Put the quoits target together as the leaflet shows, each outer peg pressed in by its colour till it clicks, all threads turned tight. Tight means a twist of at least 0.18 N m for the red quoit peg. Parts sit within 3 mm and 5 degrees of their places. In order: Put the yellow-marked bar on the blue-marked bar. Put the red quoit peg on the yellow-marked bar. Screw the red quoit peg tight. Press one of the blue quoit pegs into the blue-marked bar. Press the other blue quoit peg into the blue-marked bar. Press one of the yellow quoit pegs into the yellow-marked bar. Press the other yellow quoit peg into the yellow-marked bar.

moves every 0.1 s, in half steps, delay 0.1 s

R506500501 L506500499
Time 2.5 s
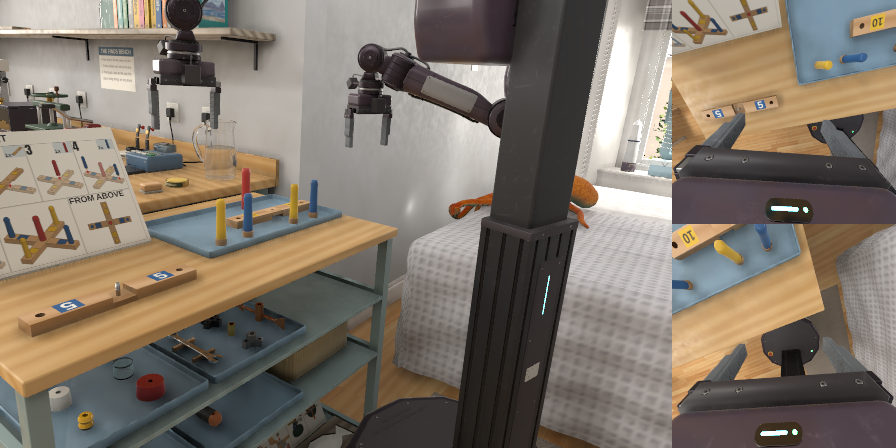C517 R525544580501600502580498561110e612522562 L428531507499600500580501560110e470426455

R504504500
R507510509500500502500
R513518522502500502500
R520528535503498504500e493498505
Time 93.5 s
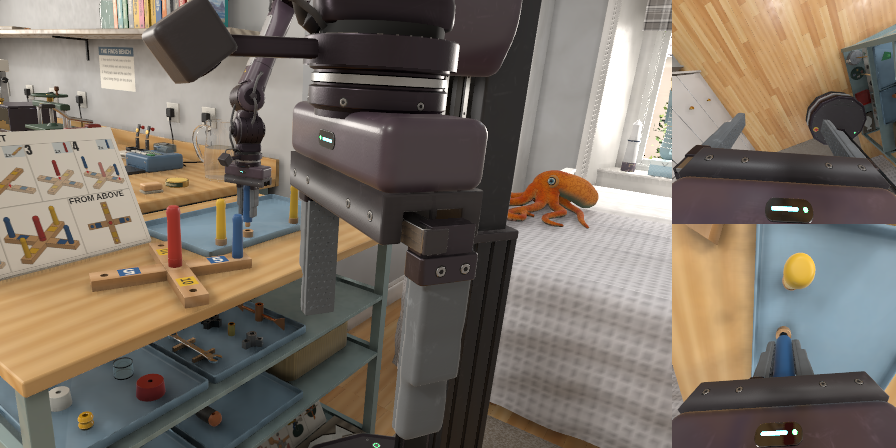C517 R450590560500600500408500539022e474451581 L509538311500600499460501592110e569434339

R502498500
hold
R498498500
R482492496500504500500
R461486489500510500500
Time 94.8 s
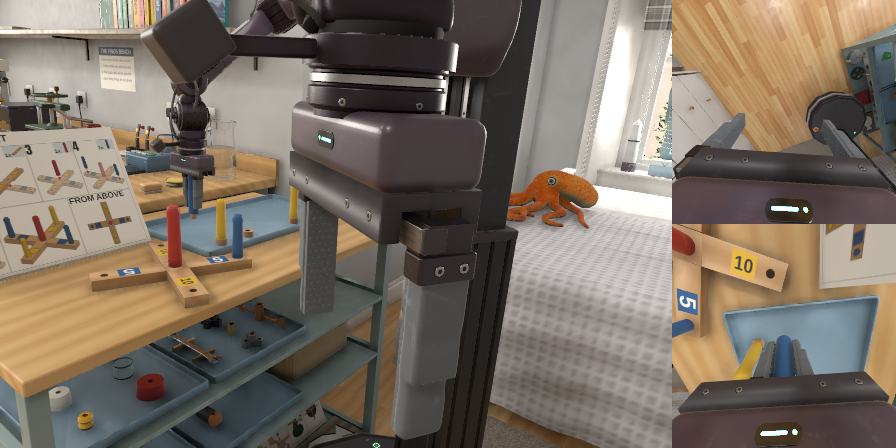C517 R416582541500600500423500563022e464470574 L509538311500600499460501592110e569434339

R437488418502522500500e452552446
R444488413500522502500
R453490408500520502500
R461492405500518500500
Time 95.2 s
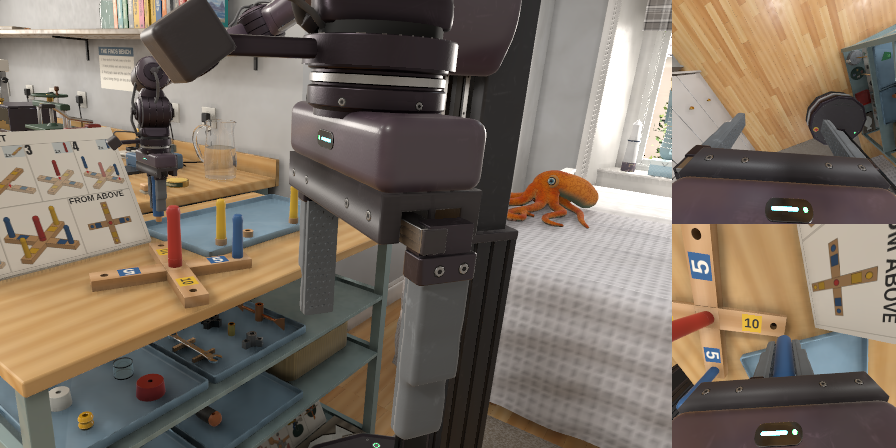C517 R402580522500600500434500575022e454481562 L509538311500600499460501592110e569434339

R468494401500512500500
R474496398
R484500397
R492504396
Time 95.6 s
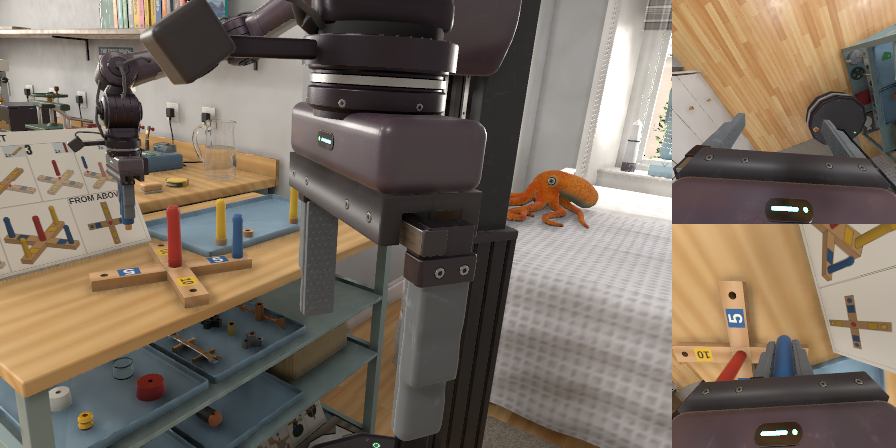C517 R395579500500600500440500580022e446488545 L509538311500600499460501592110e569434339

R500510399
R505518408
R508526434
R509528463
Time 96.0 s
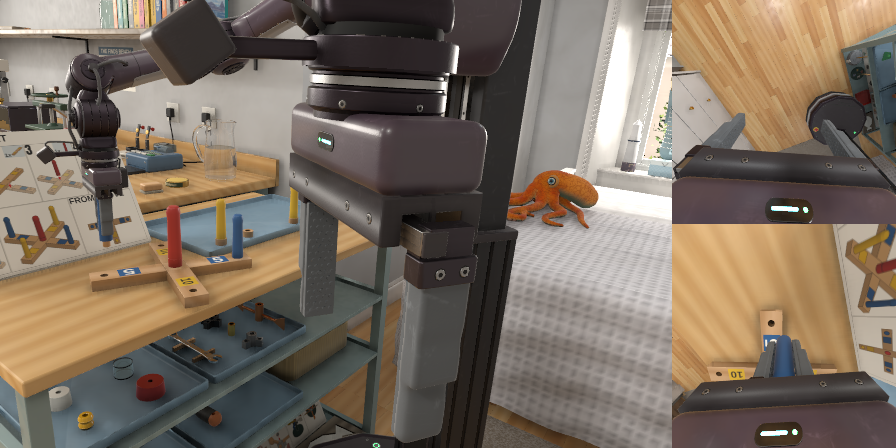C517 R395582478500600500439500580022e442492530 L509538311500600499460501592110e569434339

R506526485
R502522498
R502514504
R502508502
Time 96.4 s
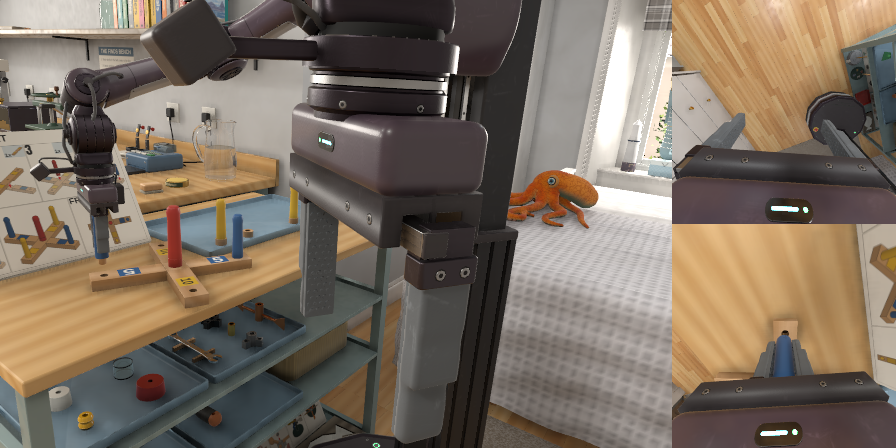C517 R396588475500600500439500580022e443494527 L509538311500600499460501592110e569434339

hold
hold
hold
hold
R502506504
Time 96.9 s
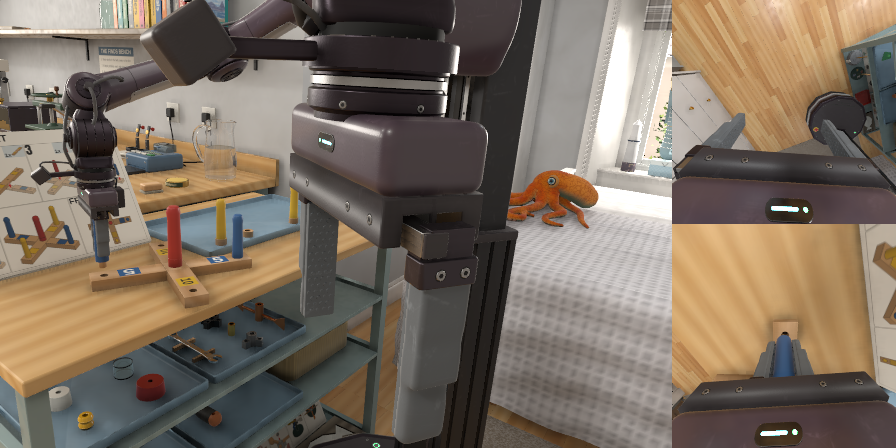C517 R396589475500600500439500580022e443494527 L509538311500600500460501592110e569434339

R501514506
R502516504
R502510502
R502504504
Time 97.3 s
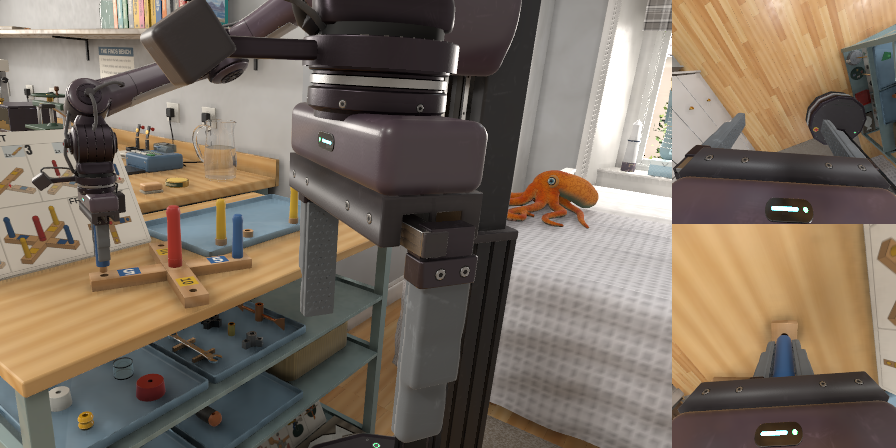C517 R396592475500600500439500580022e443495526 L509538311500600500460501592110e569434339

hold
R502500502
hold
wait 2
R500502502
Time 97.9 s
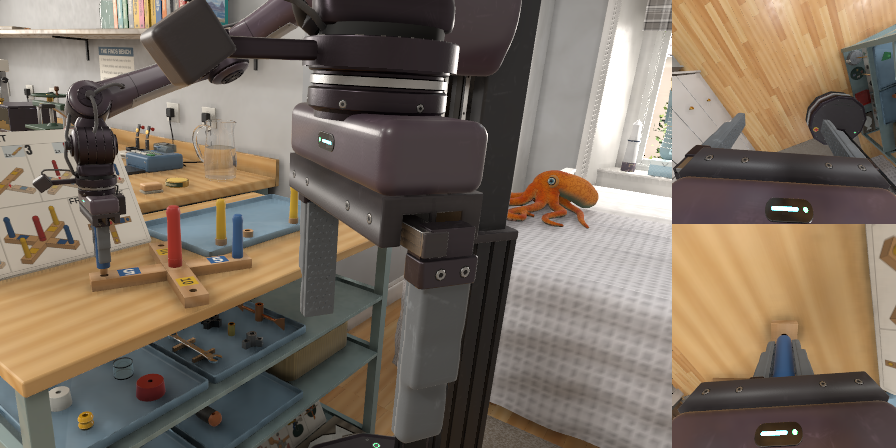C517 R396592475500600500439500580022e443495526 L509538311500600500460501592110e569434339

R500504502
R500504502
R502506502
R502508502
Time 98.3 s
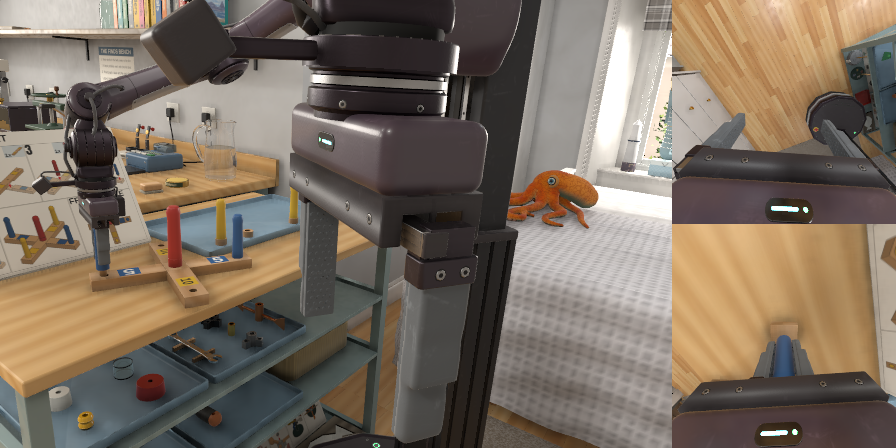C517 R396593475500600500439500580022e443496525 L509538311500600500460501592110e569434339

R502508502
R500506502
hold
hold
R500508502
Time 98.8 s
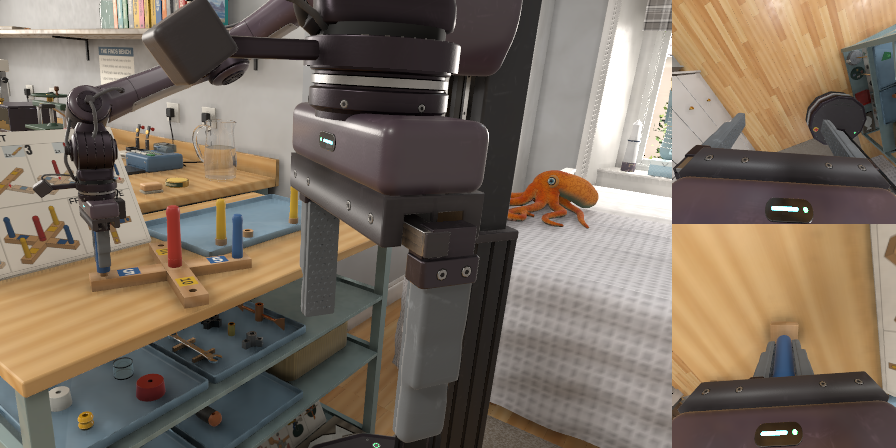C517 R396594475500600500439500580022e443496525 L509538311500600500460501592110e569434339

R500516502
R500520502
R500520502
R500522502
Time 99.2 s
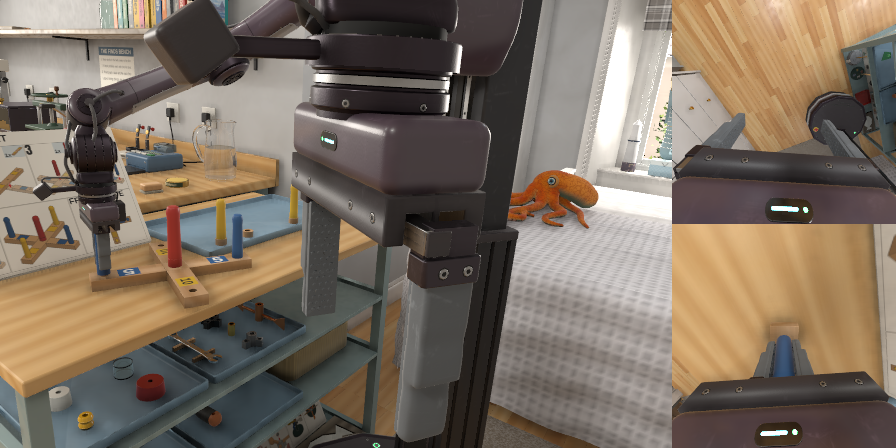C517 R396596475500600500439500580022e443496523 L509538311500600499460501592110e569434339

R500522502
hold
R502518502
R502510502
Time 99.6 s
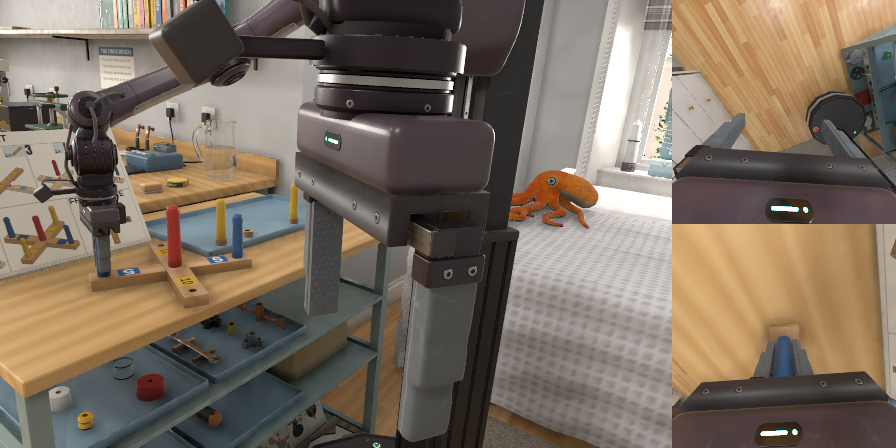C517 R396597475500600500439500580022e443497523 L509538311500600499460500592110e569434339

R502502502
R502496502
R502494502
R502492502
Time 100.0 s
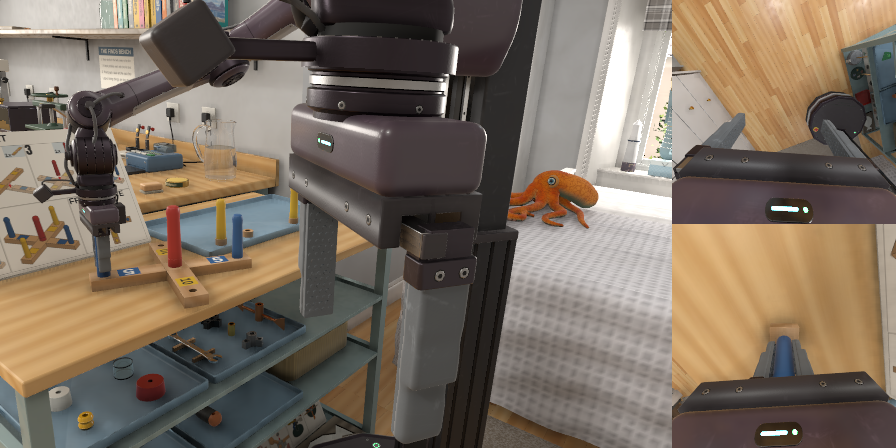C517 R395597475500600500439500580022e444497524 L508538311500600499460501592110e569434339

hold
hold
hold
hold
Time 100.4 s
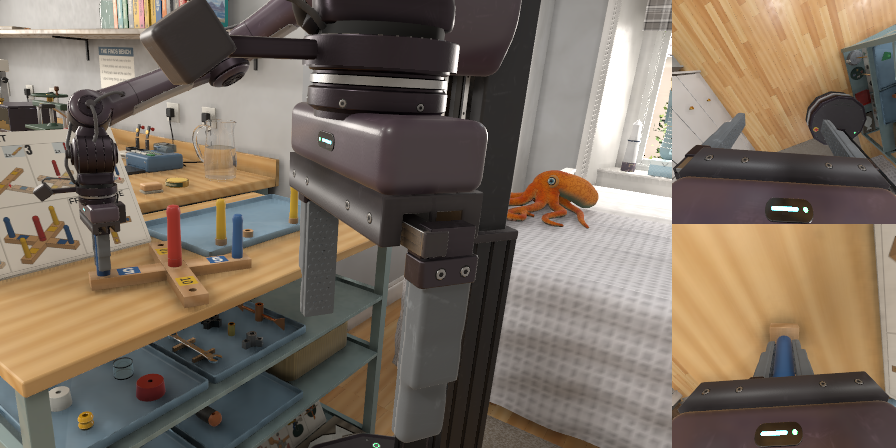C517 R395596475500600500439500580022e444497525 L509538311500600500460501592110e569434339

R502500502
R502502502500500500532
R502502502
hold
hold
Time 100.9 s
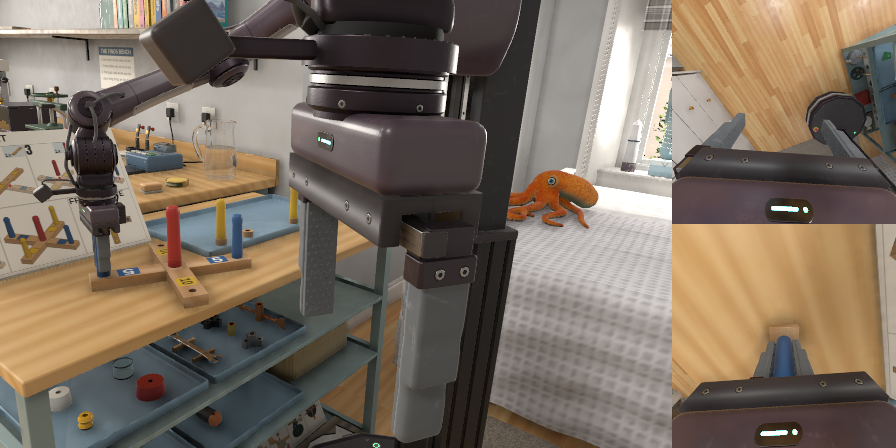C517 R395597475500600500439500580029e444497524 L509538311500600500460501592110e569434339

hold
hold
R502496502
R502478502
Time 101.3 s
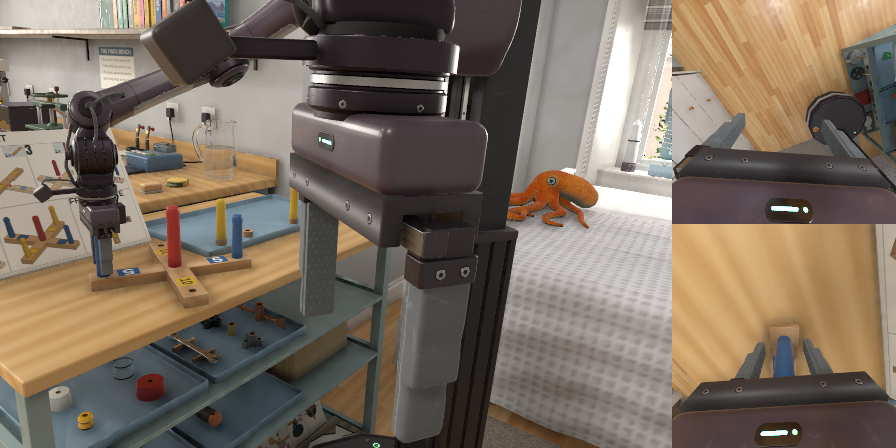C517 R395597475500600500439500580054e444497524 L509538311500600500460501592110e569434339

R502456504e488482513
R502432502
R506416503
R517410510e490466535
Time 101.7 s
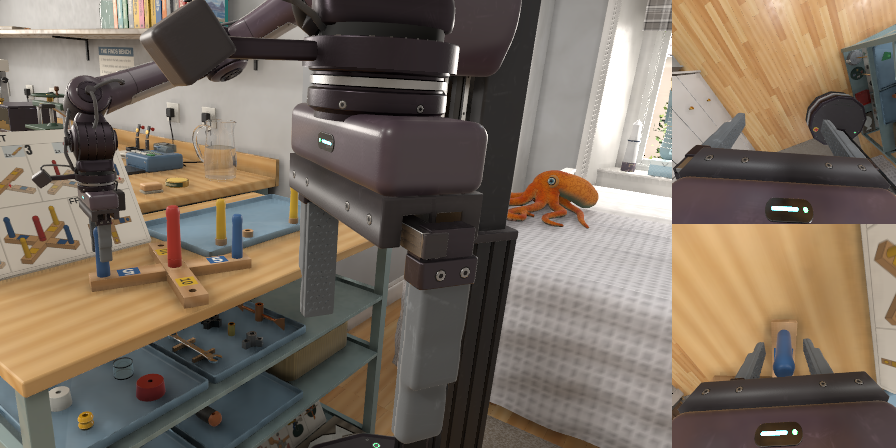C517 R396585475499600500439500580054e442492530 L509538311500600500460501592110e569434339

R532416522e488452547
R554434539e496446564
R570456555e507444575
R577470566e517442579
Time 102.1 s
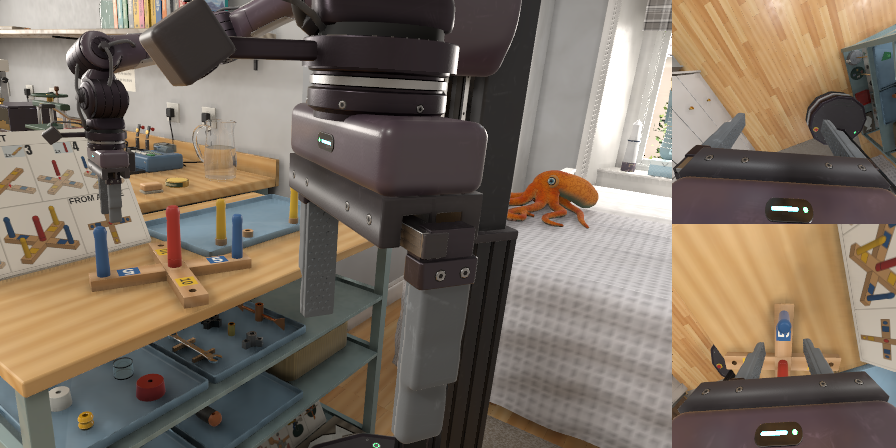C517 R404569481499600500439499580054e442481545 L509538311500600500460500592110e569434339

R576478572e527448576
R571482577
R567486581
R560490584
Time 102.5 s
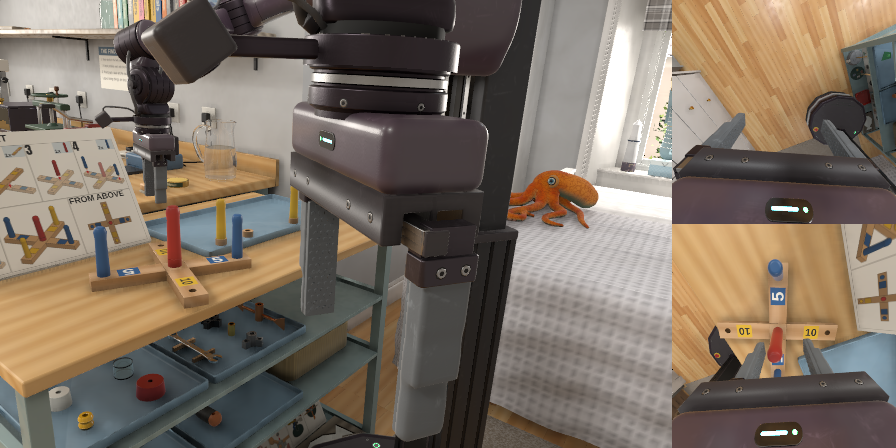C517 R420564497499600500439499580054e451471563 L509538311500600500460501592110e569434339

R554492585
R550494589
R545498594
R539504595
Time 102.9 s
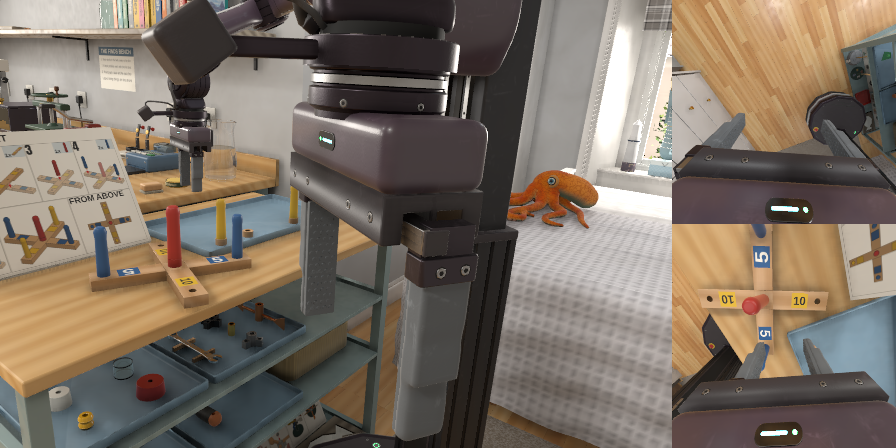C517 R431563516499600500439499580054e465460576 L509538311500600500460501592110e569434339

R533508597
R525518592
R516526583
R509530560
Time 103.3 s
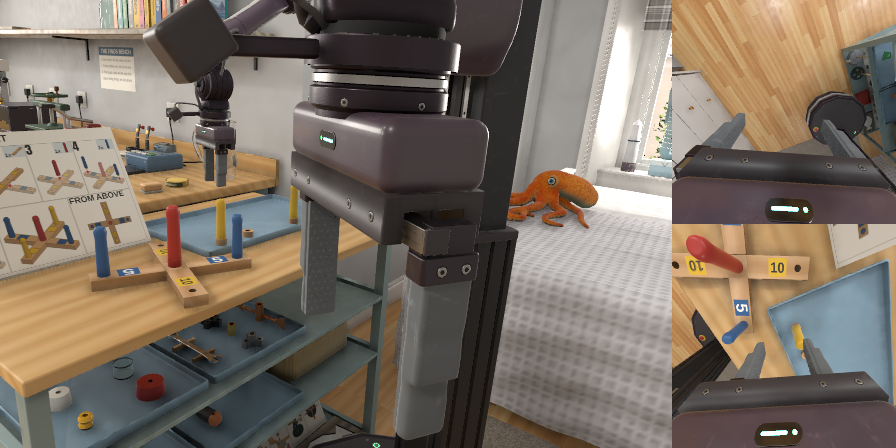C517 R437566536500600500439500580054e476451582 L509538311500600499460501592110e569434339

R504532533
R502526514
R502516504
hold
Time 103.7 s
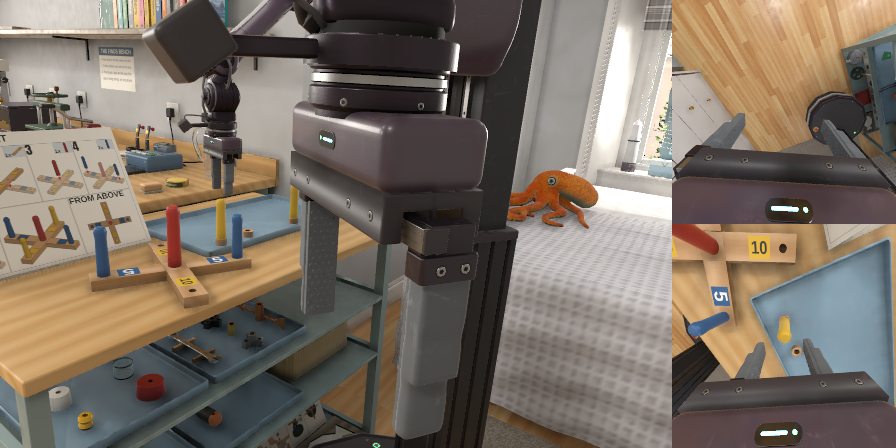C517 R438572542500600500439500579054e476451582 L509538311500600499460501592110e569434339

hold
hold
hold
R498520500
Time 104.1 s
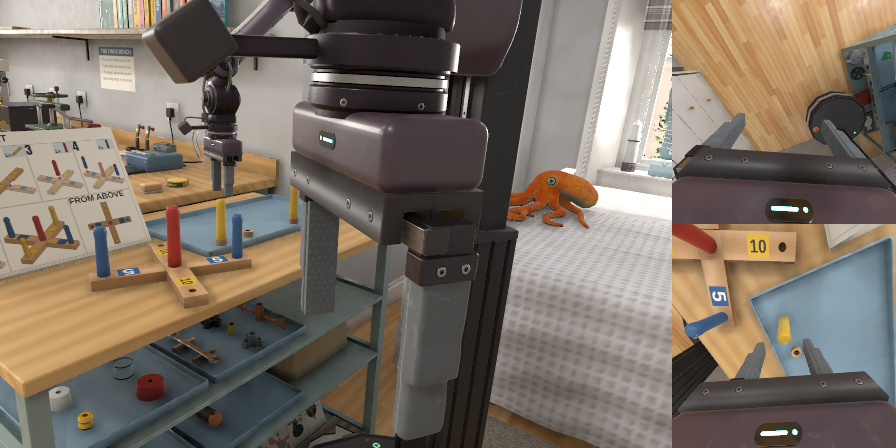C517 R438573542500600500439500580054e476451582 L509538311500600499460501592110e569434339

R496542498500502500485
R496564498
R496576500
R500574500
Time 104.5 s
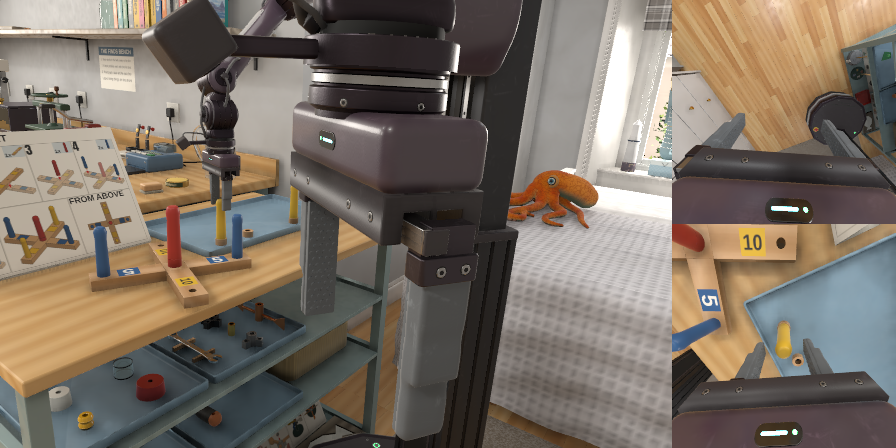C517 R437586542500600500440500580050e470459579 L509538311500600499460501592110e569434339

R502562500
R502544502
R504530502
R502514500
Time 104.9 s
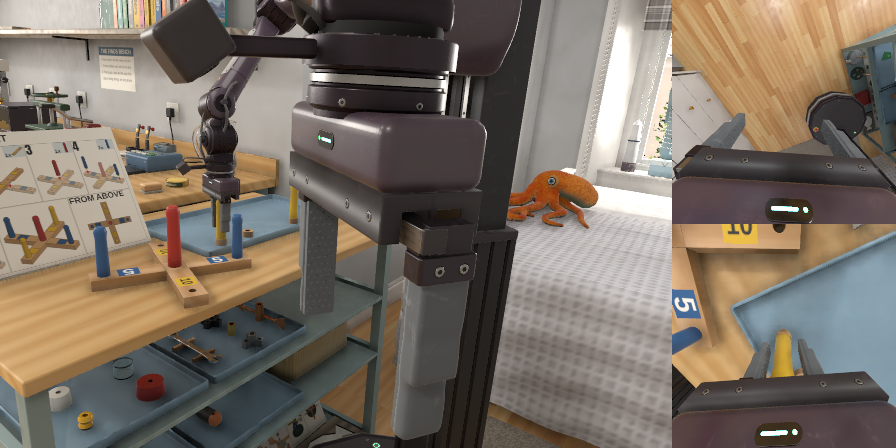C517 R437597542500600500440500580039e466466576 L509538311500600499460501592110e569434339

hold
hold
R500498500500498500461
hold
R502500500
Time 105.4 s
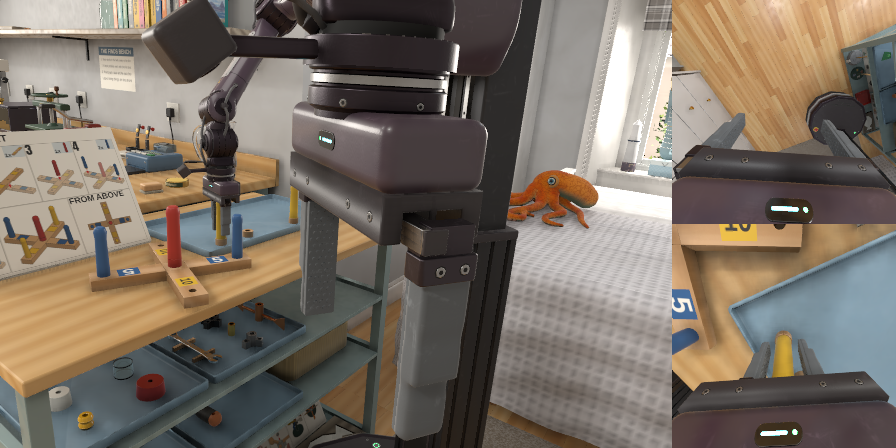C517 R437597542500600500439500580039e466466576 L509538311500600499460501592110e569434339

hold
hold
hold
R502498502
R502484502
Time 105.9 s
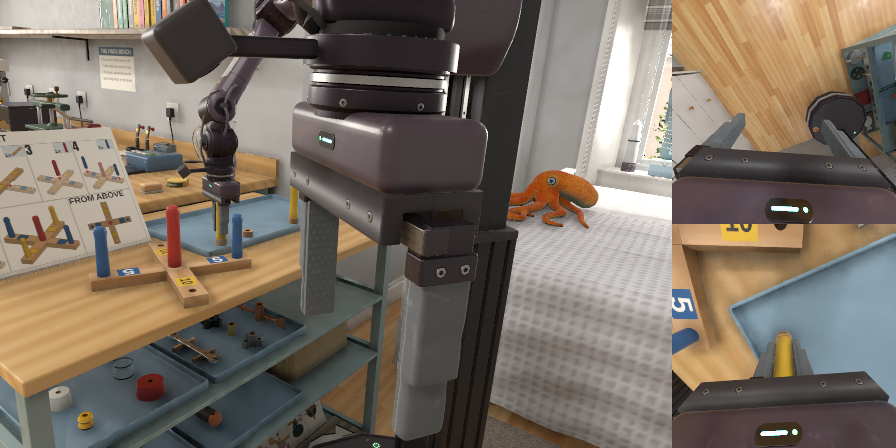C517 R437597542500600500439500580022e466466576 L509538311500600499460501592110e569434339

R500470500
R500464502
R502468502
R502480500
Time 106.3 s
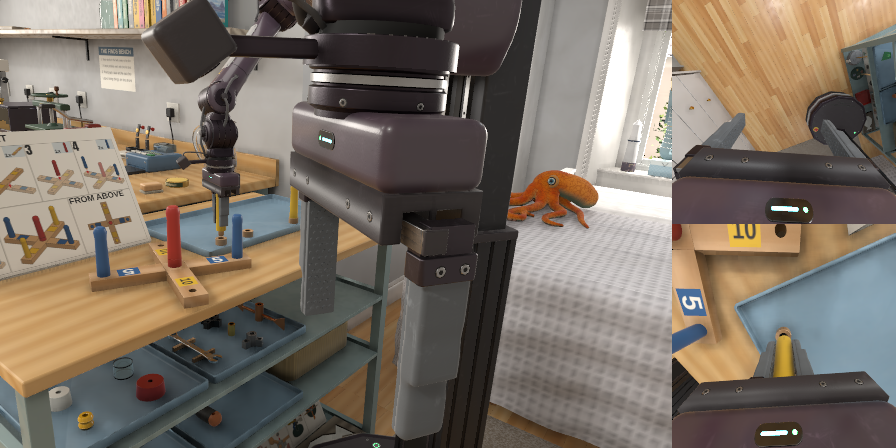C517 R437590542500600500439500580022e468462578 L509538311500600499460501592110e569434339

hold
hold
hold
hold
R491490493
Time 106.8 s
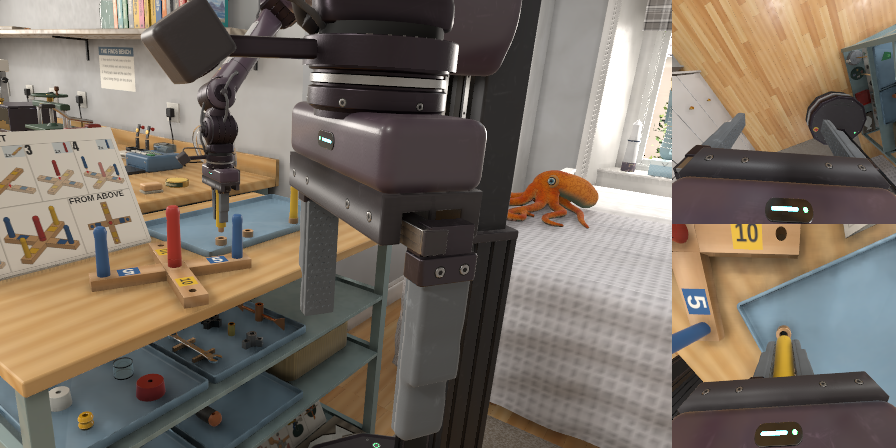C517 R437590542500600500439500580022e468462578 L509538311500600499460501592110e569434339

R476480483
R455478470
R438482460
R429486451
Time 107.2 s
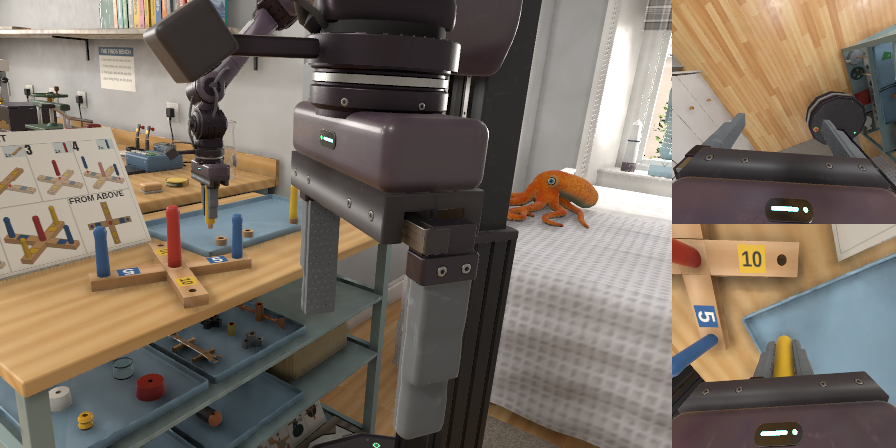C517 R428585536500600500439500580022e465464576 L509538311500600499460501592110e569434339

R426488449
R427492451e451530456
R435498456e453528454
R448504467
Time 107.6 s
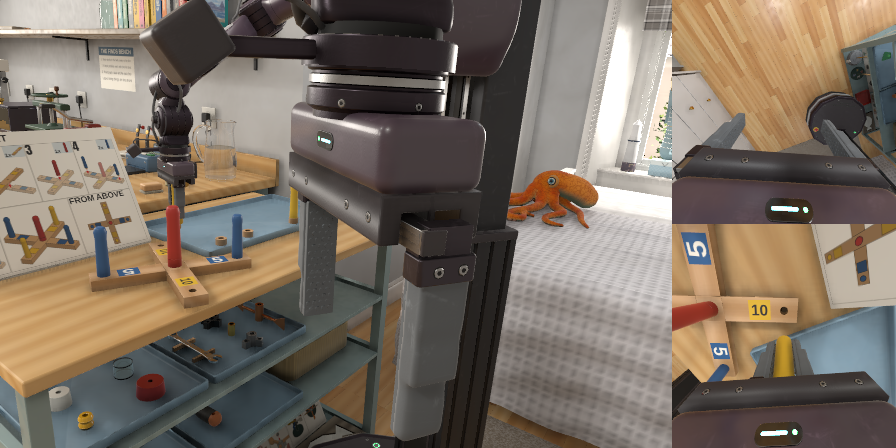C517 R412584525500600500439500580022e456471567 L509538311500600499460501592110e569434339

R468512478
R485516490
R498518500
R502514502
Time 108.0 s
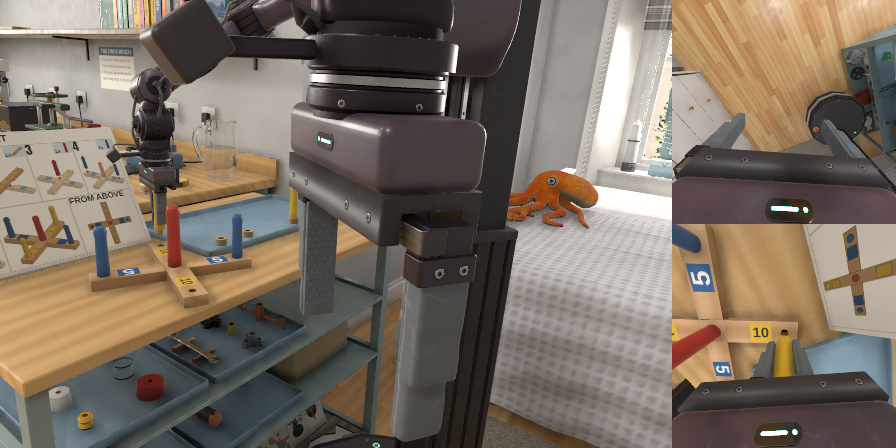C517 R407588522500600500439500580022e452475563 L509538311500600499460501592110e569434339

R502508500
hold
hold
R502500502
hold
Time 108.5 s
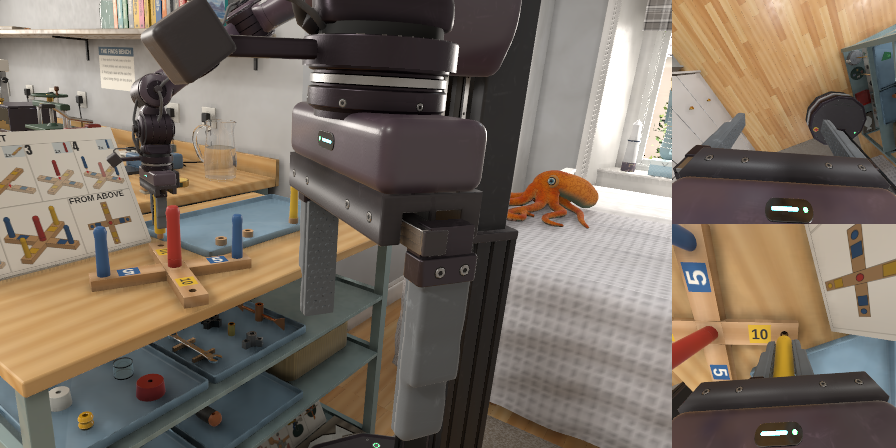C517 R407589522500600500439500580022e452476562 L509538311500600499460501592110e569434339

hold
R502506502
R500514502
R500514500
R500510500
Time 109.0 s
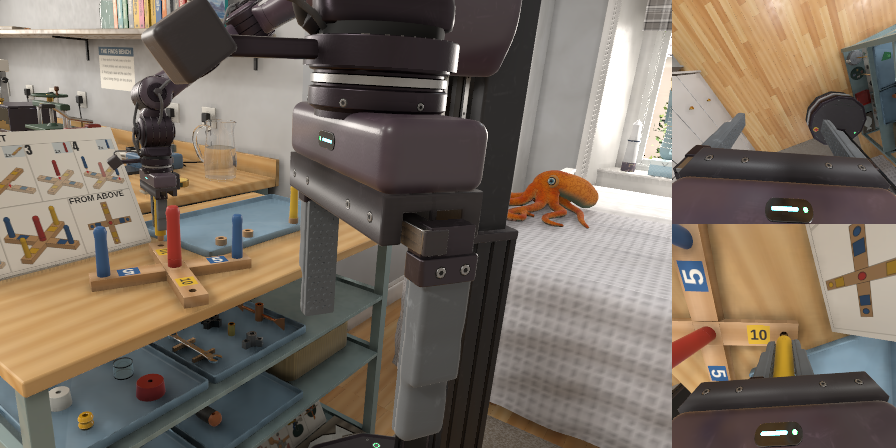C517 R407591522500600500440500580022e452477561 L509538311500600499460501592110e569434339

hold
R502502500
R502500500
hold
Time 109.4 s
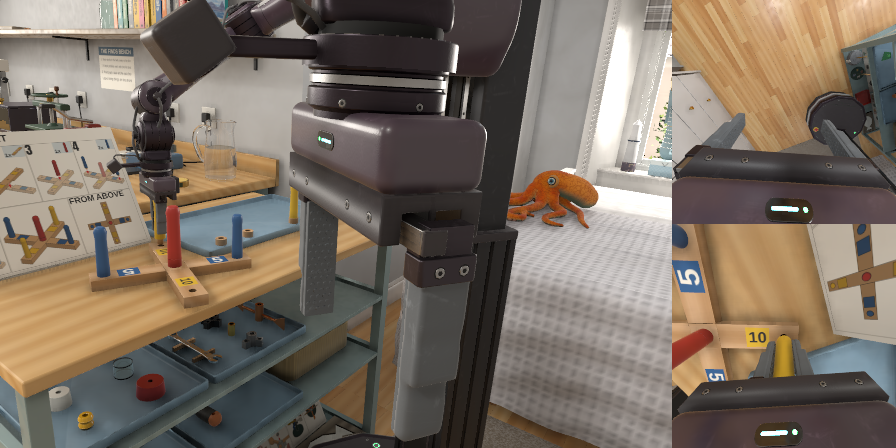C517 R407592522500600500439500580022e452477561 L509538311500600499460501592110e569434339

hold
R502502502
R502504500
R502506500
R500506500
